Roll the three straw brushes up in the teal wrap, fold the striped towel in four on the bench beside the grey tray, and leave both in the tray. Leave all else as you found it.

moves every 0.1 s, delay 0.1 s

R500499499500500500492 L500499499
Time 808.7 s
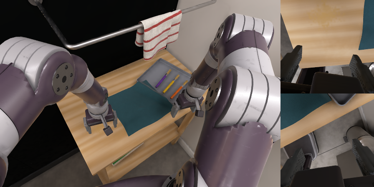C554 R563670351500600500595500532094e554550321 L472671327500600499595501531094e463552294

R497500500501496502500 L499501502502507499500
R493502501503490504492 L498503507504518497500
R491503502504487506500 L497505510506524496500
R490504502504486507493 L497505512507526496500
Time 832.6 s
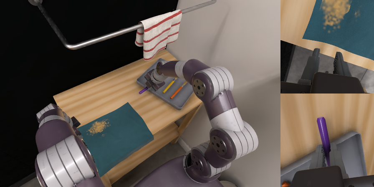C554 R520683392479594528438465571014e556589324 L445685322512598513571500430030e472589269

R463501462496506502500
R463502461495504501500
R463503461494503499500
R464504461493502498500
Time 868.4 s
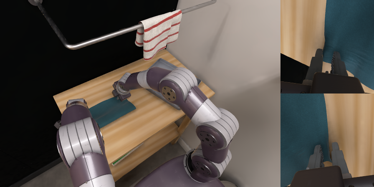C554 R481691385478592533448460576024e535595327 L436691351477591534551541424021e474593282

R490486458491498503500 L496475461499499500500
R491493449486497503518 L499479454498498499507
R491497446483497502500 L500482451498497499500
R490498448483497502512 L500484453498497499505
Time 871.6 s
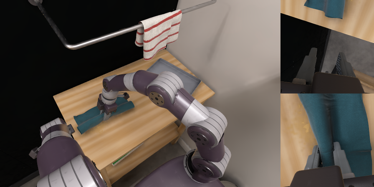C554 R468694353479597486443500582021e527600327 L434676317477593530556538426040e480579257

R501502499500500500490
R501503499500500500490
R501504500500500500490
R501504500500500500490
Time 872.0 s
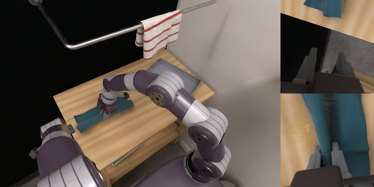C554 R469694353479597486443500582020e527600327 L434676317477593530556538426040e480579257

R501503499500500500490
hold
hold
hold
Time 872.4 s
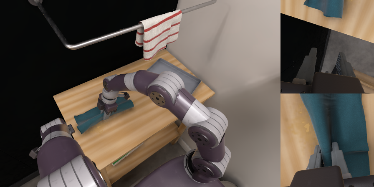C554 R469694353479597486443500582020e527600327 L434676317477593530556538426040e480579257

hold
R503491502501507501500
R506479504502513501500
R510472506503517500500
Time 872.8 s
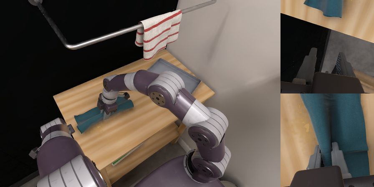C554 R469690354477597489451498587019e529596326 L433676317477593530556538426040e480579257

R513471508503520500500
R515478511503522500500 L501499499
R516487513503523499500
R517495514502523498500
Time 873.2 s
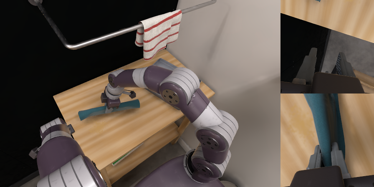C554 R475681358475597500477494597019e536589322 L434676317477593530556538426040e480579257

R517498515502523498500
R517499515503524498500
R518499515504524498500
R518499514504523499500
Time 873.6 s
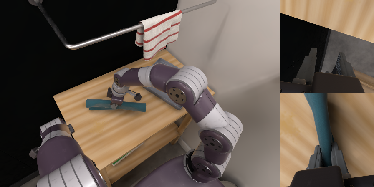C554 R483681365481597513517490598019e539587321 L434676317477593530556538426040e480579257

R518499514503523500500
R518499515503523500500
R518499515504523500500
R519500516504523500500
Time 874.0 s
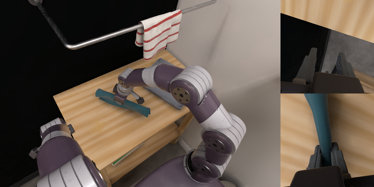C554 R490681371486597522545487588019e541586321 L434676317477593530556538426040e480579257

R521501517503523500500
R524504520503522500500
R526507522503519500500
R526510521503514498500
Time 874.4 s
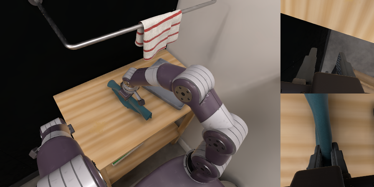C554 R501683380496595530574483565019e543587323 L434676317477593530556538426040e480579257

R524513518505510495500
R520516514507506491500
R516516511509502488500
R513514508512500484500
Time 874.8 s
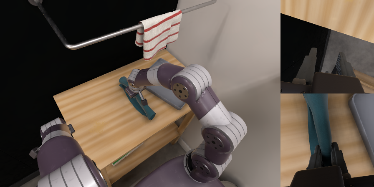C554 R509689387508593537578471556019e541592327 L434676317477593530556538426040e480579257

R510510506513500484500
R506505503509500489500
R503503500503500496513
R499499498
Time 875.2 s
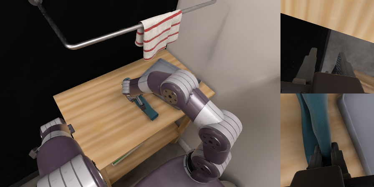C554 R513693389525584549571450550019e536597326 L434676317477593530556538426040e480579257

R498496497500499500518
R497496497
R498498498
R499498499
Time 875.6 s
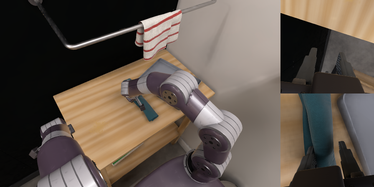C554 R512692388524584549570450551044e536597326 L434676317477593530556538426040e480579257

hold
hold
R498488494
R496476489
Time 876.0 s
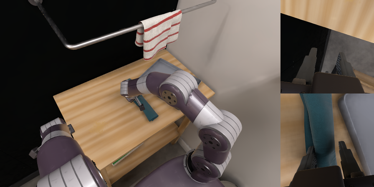C554 R511691388524584549570450551044e536596325 L434676317477593530556538426040e480579257

R495471486499499501500
R497472485497496503500
R499477485495489507500
R502485485492484511497
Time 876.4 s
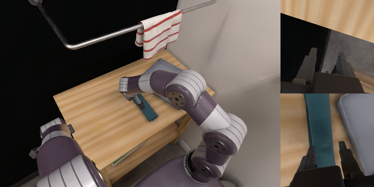C554 R509679382519586548569454555044e542587318 L434676317477593530556538426040e480579257

R504492486491481513500
R505495488492480513500
R505497489494480513500
R505497491495482512500e520492495
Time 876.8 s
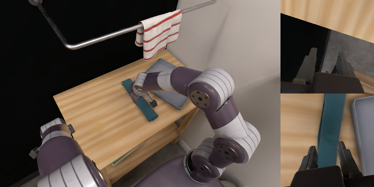C554 R510676376489591539556473578041e554579314 L434676317477593530556538426040e480579257

R504497495498488508500e512496497
hold
hold
hold
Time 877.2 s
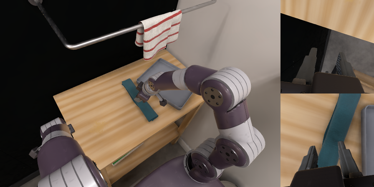C554 R511676375475591534547481586041e557578313 L434676317477593530556538426040e480579257

R500499499
B494500500
B481500500
B465499500
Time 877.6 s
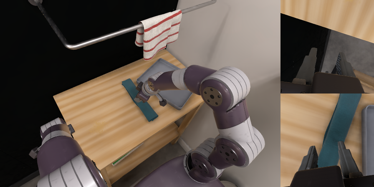C554 R512677373475591533547481586041e559578310 L435677315477593529556537426040e483579254

B453499500
B446499500
B444499500
B448499500
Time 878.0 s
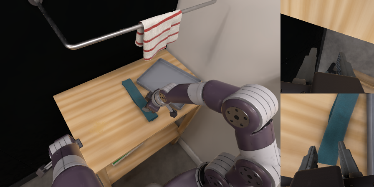C554 R525675356475591534547481586041e573578292 L448675299477592530556538427040e496579237

B457499500
B471499500
B486500500
hold
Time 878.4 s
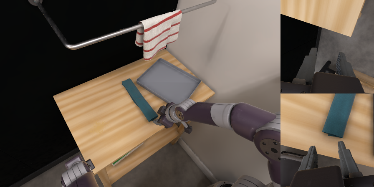C554 R535675342475590534547480586041e580578282 L458675285477592530556538427040e504579226

hold
hold
hold
hold
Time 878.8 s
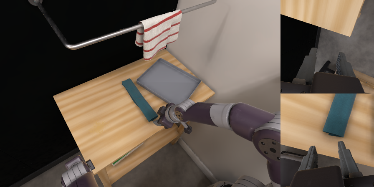C554 R534676344475591534547481586041e580578282 L457676286477593530556538426040e503579226

hold
hold
R491496512503499502500 L504496505502502502500
R482492525506498503503e496503505 L509492509505505504503e506494497
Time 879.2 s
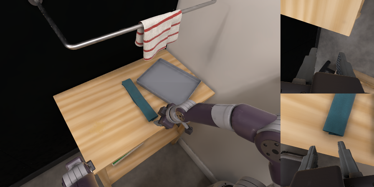C554 R533675345474590535547480586041e580579283 L457675287476592531555539426040e504579226

R476490534509496504500e488509515 L513489513507506506500e508492496
R472488539511496505500e486508519 L515487516508507507500
R473484538514495507500 L517485519509509508500
R477481533517494508500 L520482523511511510500
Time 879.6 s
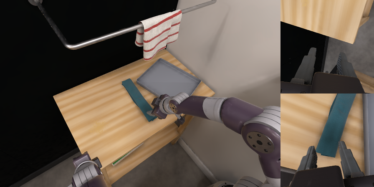C554 R523671360467583545544471585044e575582290 L463671293472586542545551426043e508576223

R485478524519494508500 L526477529515513512500
R492478515520494507500 L531473534519514513503
R496478511521495507500 L533472537520514513500
R497477510522495507500 L533472538521514513500
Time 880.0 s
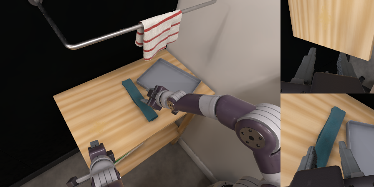C554 R517663369455564562540452578044e576583289 L473661305469568567520573435046e513576219

R498477510523496507500 L533472538521514512500
R498477509523496507500 L534471538522513512500
R500477508522497506500 L532472537522512511500
R502478508522498505500 L531472536522511510500
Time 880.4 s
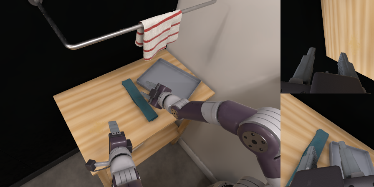C554 R517652374446533577541430559044e577585289 L489648324476534591492593463046e515579224

R505478510523498505500 L531472536522508510500
R508478511523498506503 L530473534522504509500
R514476513525499506500 L528475532521500508500
R519474514528500505500 L526477531520497507503
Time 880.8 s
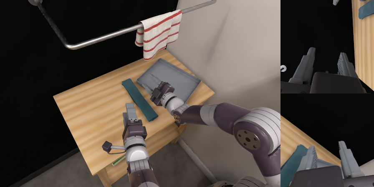C554 R520642379442501582545417532047e577590293 L502637339480501598479598494046e517585235

R525472516530500504500 L526476531520494506500
R529473517530501503503 L527476531520492504500
R531473516530502502500 L528476531520491502500
R531474516530504502500 L527476531520490500503
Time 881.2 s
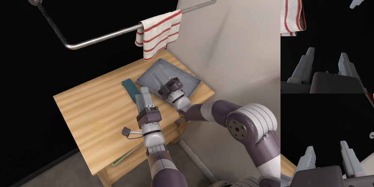C554 R530632386443468576547412498050e580598303 L513628351472475593473595517049e525595250

R530475516530505501500 L526477530519490498500
R529475515530506500503 L525478528518491497500
R529475515530507499500 L524478528518492496500
R528476514529507498500 L524479527518492495503
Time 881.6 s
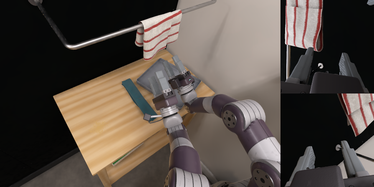C554 R543621392448438559545421457053e585609314 L524618364458453578472588539052e536609265

R525479513526507498500 L522481524516493495500
R521482511522507499500 L518484520513494495500
R512488505513505500500 L510490510507497497500
R504495500 Le505499509
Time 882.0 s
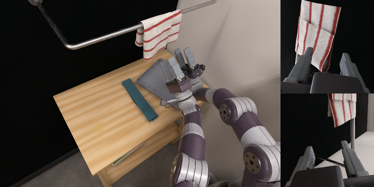C554 R554614398450422538536441427053e589617321 L534610375446442561474580554055e544626275

L499498497e502489506
R499498497500500500500 L499499498500500500500
R500499499
hold
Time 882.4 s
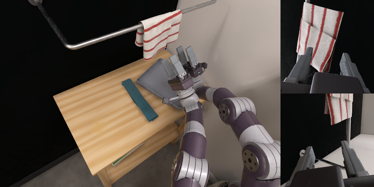C554 R554613398451422538536442427053e589617321 L534610375447442561474580554055e544625276

R500499499
hold
R499498498 L498499497
R498498498 L498499497
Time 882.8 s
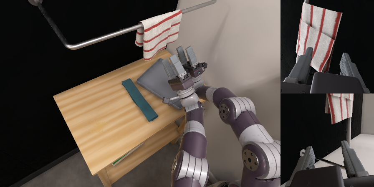C554 R554613398451422538536442427053e589617321 L533610375447442561474580554055e544625276

hold
hold
hold
L493496507497499499485
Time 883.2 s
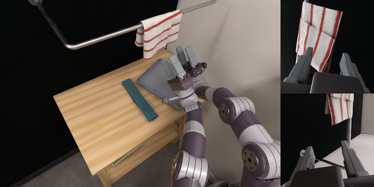C554 R554613398451422538536442427053e589617321 L533610375447442561474580554055e544625276

L487492515494498499477
L487488515494498499500
L489485511495498499500
L494482505497499500500
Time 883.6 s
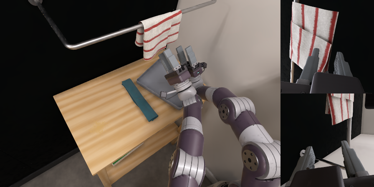C554 R553613398451422538536442427053e589617321 L528605382444448564474585546032e542626278

R500498497 L498482501
L496487503
L492493506
L493496505
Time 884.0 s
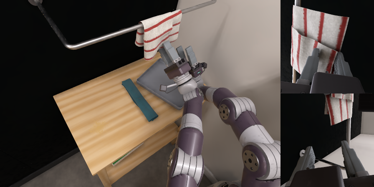C554 R553613398451422538536442427053e589617321 L526601384444448564474585546032e541628280

L496497501500500500490
L499497499500500500490
L500497498500500500490
L499498498500500500490
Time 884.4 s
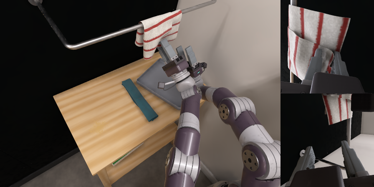C554 R554613398451422538536442427053e589616321 L526600385443448564474585545014e541630281

L498499499500500500485
hold
L498497497500501500500
L495496490501504501500
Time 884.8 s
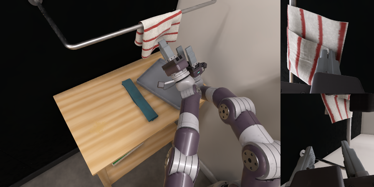C554 R553613398451422538536442427053e589617321 L525600385444448565474585546002e540629281

L490494482501506501500
L485494476500508500500
L483493474500509500500
L485494474500509499500
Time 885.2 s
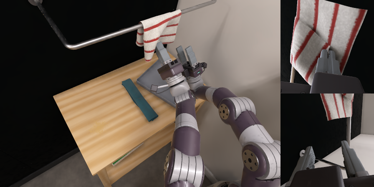C554 R553613398451422538536442427053e589617321 L520598377453447571478585549002e534609271

L486494477500509499500
L491495485
L495498493500502500500
hold
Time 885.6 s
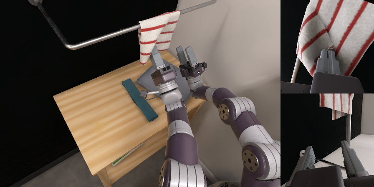C554 R553613398451422538536442427053e589617321 L516597371458448575483585550002e530601264

hold
hold
R498498497
R492500493500500503500 L500498498501505500500
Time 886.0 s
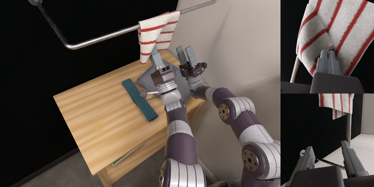C554 R553613398451422538536442427053e589617321 L516597371459448575483585550002e530601264

R484501488500500506494 L500498498501510500500
R476502484500500508500 L499498498501514500500
R473502481500499510494 L499499498500516500500
R472503480500499511500e476514490 L499499498500517501500e492495496
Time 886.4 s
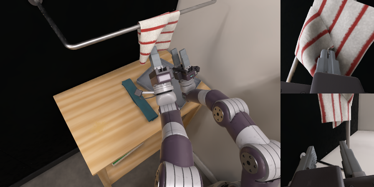C554 R544614392460417538543446427043e581618319 L515597371473447581493585553002e525599261

R473503481500499510497 L500499499500517500500
R476502483500499509500 L501499499499516500500
R481502486500499507500 L500498498499513500500
R488501491500499504500
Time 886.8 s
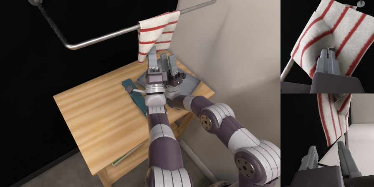C554 R533616385472412538551453428040e572622316 L515597371493448585506585552002e520597259

L500499498500502500500
R500499498500500500500
hold
hold
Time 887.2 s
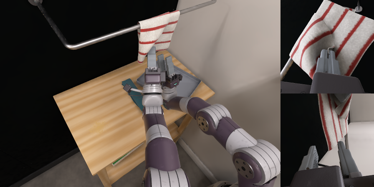C554 R532616385472412538552453428040e571623316 L516597371494448585506585552002e520596259

R498492501500500500500
R497485503e501499496 Le500500501
R496481503
R496481503
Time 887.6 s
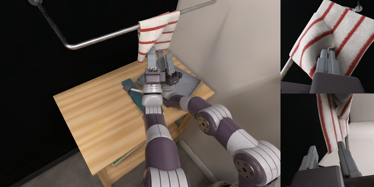C554 R531610387472412538552453428040e571622315 L516597371494448585506585552002e520596259

R496482504
R496484503
R497489501
R499494500500500500480
